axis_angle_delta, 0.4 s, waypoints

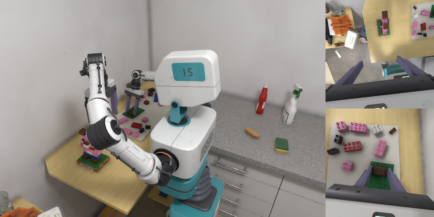R 570 -346 34, 5 33 -94, 99 -15 0, 56. L 331 172 379, 0 0 -100, 0 -100 0, 128. Base. Camera -286 838 1004, 39 -74 -55, -89 -46 0

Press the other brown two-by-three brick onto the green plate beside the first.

right position: 0.2 -0.6 1.8; rotation: 0.18 0.06 -0.98 1.5
left position: 0.0 0.0 0.0
base: 0.0 0.0 0.0
